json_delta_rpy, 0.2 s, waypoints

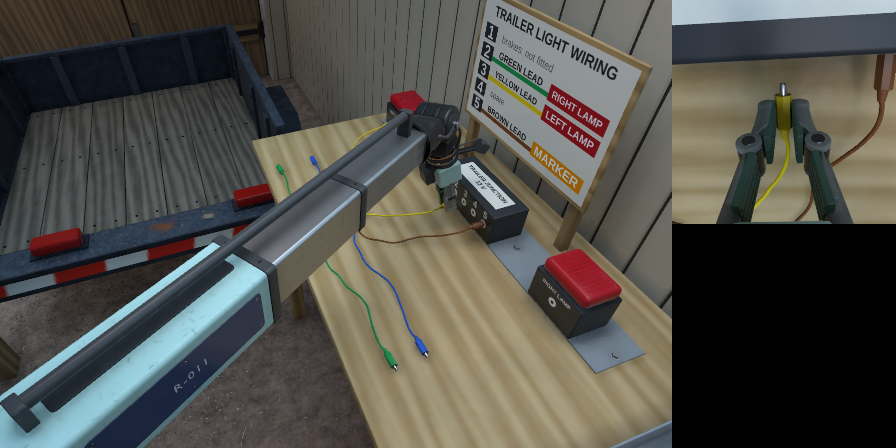R 830 -384 911, 13 -22 -97, -85 -52 0, 13. Base. Camera 2 -325 1592, 71 18 -68, 22 -98 -3

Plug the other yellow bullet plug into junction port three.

{"arm": {"position": {"x": 1.6, "y": -2.1, "z": -4.6}, "rotation": {"roll": 0.1, "pitch": -0.2, "yaw": 0.7}, "grip": 0.00}, "base": {"forward": 0.1, "left": -0.1, "turn_left": 0.0}}
